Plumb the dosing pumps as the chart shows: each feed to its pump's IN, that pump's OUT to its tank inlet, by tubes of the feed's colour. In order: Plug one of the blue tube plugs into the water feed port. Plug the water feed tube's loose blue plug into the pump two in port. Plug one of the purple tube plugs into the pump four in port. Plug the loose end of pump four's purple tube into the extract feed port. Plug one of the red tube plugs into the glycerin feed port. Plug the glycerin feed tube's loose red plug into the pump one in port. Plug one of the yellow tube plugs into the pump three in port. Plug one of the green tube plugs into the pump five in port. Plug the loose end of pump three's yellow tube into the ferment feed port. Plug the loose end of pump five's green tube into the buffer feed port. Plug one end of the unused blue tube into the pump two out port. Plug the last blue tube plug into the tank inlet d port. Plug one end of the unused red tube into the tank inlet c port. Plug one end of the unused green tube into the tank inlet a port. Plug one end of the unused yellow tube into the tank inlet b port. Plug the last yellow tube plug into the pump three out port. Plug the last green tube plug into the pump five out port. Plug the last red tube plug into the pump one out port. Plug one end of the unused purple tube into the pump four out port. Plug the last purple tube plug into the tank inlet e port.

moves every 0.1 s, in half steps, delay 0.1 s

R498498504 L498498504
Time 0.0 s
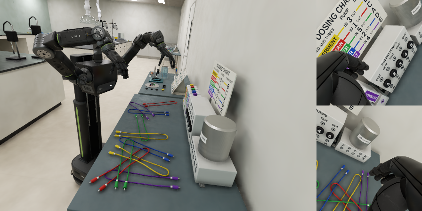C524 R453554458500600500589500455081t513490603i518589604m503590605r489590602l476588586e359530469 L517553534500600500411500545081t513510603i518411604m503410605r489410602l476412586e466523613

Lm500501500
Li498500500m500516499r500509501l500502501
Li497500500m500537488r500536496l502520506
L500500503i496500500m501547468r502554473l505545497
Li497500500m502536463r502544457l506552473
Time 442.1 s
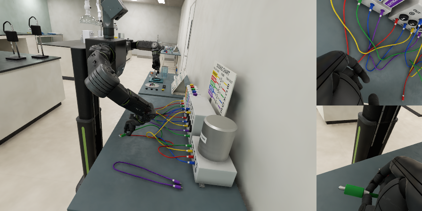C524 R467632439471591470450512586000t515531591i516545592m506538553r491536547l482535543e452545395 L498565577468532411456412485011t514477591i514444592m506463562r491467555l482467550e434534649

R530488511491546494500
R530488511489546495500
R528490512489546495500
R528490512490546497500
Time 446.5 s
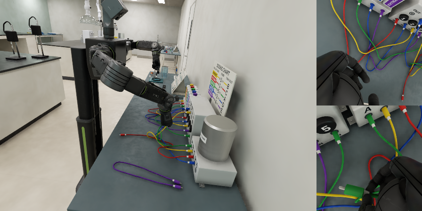C524 R522620463493561579534576444000t515531591i516544592m506538553r491536547l482535543e463540400 L498565577468532411456412485011t514477591i514444592m506463562r491467555l482467550e434534649

R531498512511546505500e516498508
R533498511510548503500
R535498512510548503500
R538498512511548502500
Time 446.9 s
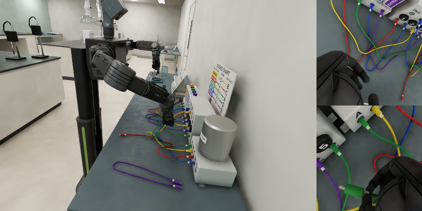C524 R529619465514556582516580442000t515531591i516544592m506538553r491536547l482535543e466541401 L498565577468532411456412485011t514477591i514444592m506463562r491467555l482467550e434534649

R540500511511546502500t501507497
R543502511511544502500
R549506510508536501500t501508496i502492495
R552510507506524498500t501510495i502491494
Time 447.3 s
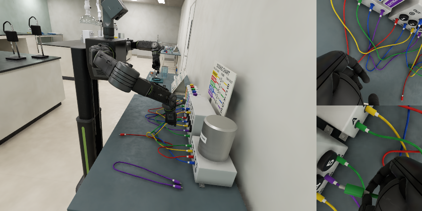C524 R537619467535551579500584446000t515531591i516544592m506538553r491536547l482535543e469542404 L498565577468532411456412485011t514477591i514444592m506463562r491467555l482467550e434534649

R547512504t501511494i502490493
R538510502t501512494i502489493e528504522
R523506501t501511495i502490494
Rt501507497i501493496
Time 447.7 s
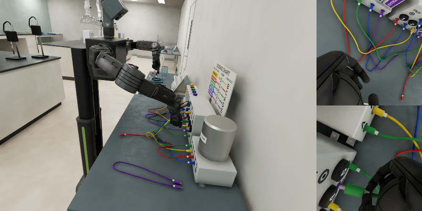C524 R545622468541549577496585447000t515531591i516545592m506538553r491536547l482535543e474544407 L498565577468532411456412485011t514477591i514444592m506463562r491467555l482467550e434534649

Rt500506497
hold
hold
hold
hold
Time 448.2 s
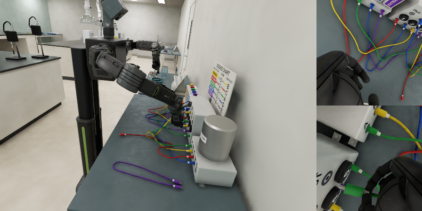C524 R546622468541549577496585447000t515531591i517545592m506538553r491536547l482535543e475544408 L498565577468532411456412485011t514477591i514444592m506463562r491467555l482467550e434535649

hold
R498500497
hold
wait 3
R506500498
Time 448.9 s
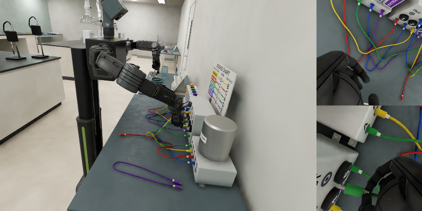C524 R546622468541549577496585447000t515531591i517545592m506538553r491536547l482535543e475544408 L498565577468532411456412485011t514477591i514444592m506463562r491467555l482467550e434535649

R515500497
R519500496
R522500497
R520498498500502500500
